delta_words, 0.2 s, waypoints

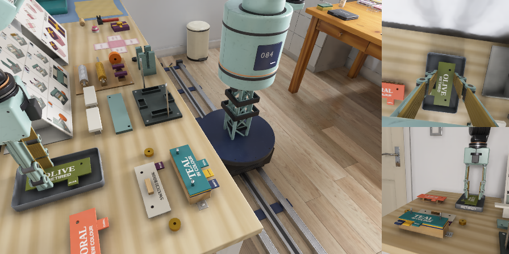R -370 507 382, 0 100 0, -36 0 93, 55. Camera 552, 1 68 74, 100 -1 0

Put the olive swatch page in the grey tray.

R down 13 near 1 tipaway 0 close 11
